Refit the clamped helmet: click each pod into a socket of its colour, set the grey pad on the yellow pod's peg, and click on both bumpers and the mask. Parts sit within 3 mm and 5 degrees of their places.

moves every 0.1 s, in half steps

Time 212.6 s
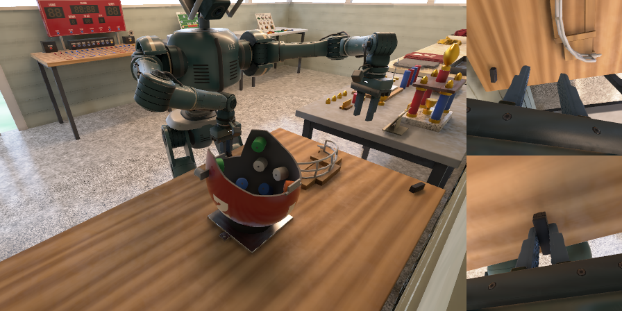C530 R493628470499600501420500439015e450547414 L603581449500600500466500594040e602538524

R498468479500524500500
R500470477500522500500
R498468473499524501500e473474493
R496456460499534501500e460466492
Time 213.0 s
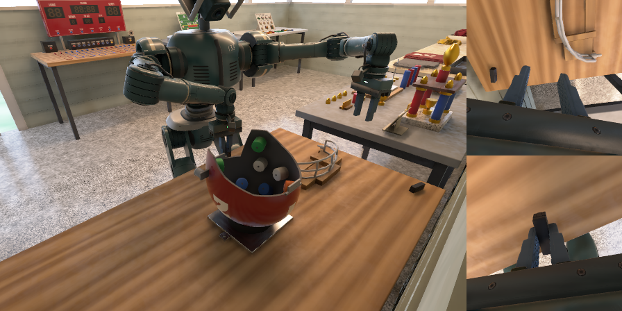C530 R492621464499600500410499456015e445543412 L603581449500600500466500594040e602539523

R496442446500544500500e448460494
R495432431500554500500
R492426420497560500500
R491424414497562500500
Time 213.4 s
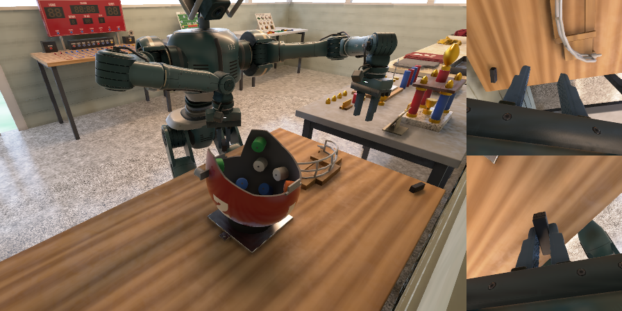C530 R491605448500600500400500496015e430534411 L603581449500600500466500594040e602538523

R493426412499564499500
R491432408499566499500
R493444407499566499500
R496466412499566499500e472482509
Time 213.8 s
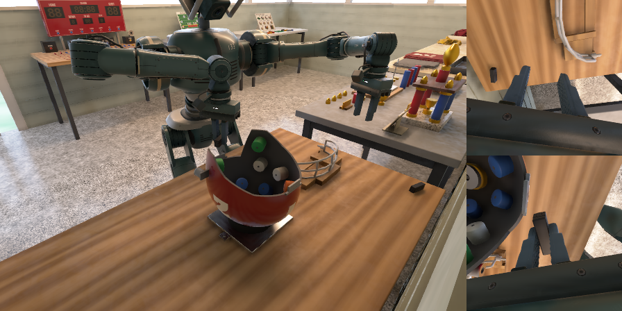C530 R490591428501600499411501546015e417528412 L603581449500600500466500594040e602538524

R499490424500562500500
R499506446501550501500
R500512472501534501500
R498508490500516500500
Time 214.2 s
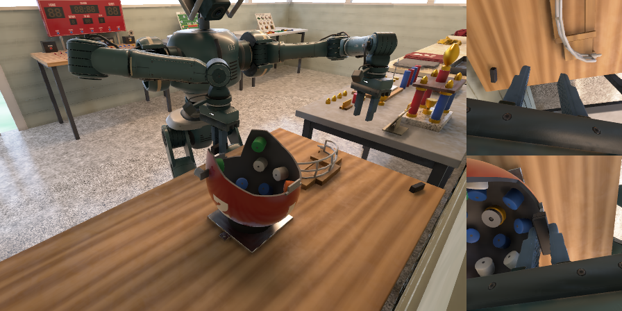C530 R490592418500600500431499573015e415528413 L603581449500600500466500594040e602539523

R500504497
hold
hold
R499504501500498500500
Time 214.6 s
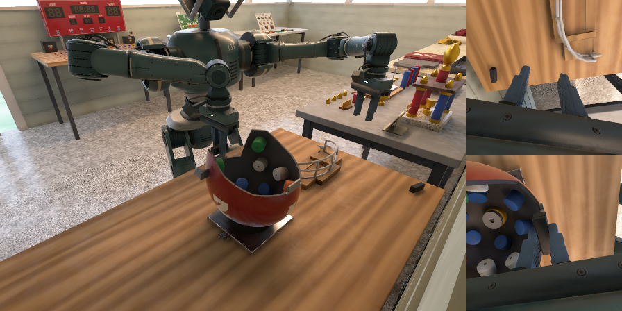C530 R490592418500600500432500573015e415528413 L603581449500600500466500594040e602539523

R497508503500496500500
R497512503
R500512500
R500512500
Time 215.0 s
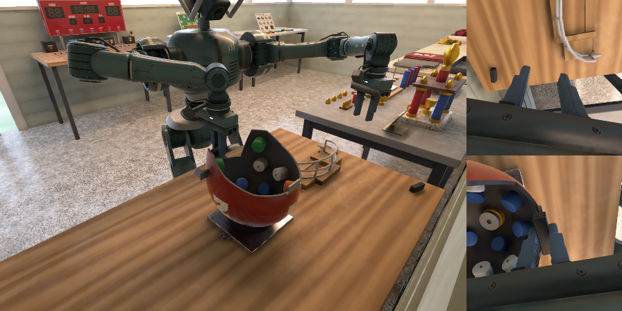C530 R489595418500600500430500572015e415529413 L603581449500600500466500594040e602539523

R500510500
R500508500
R500506500
hold
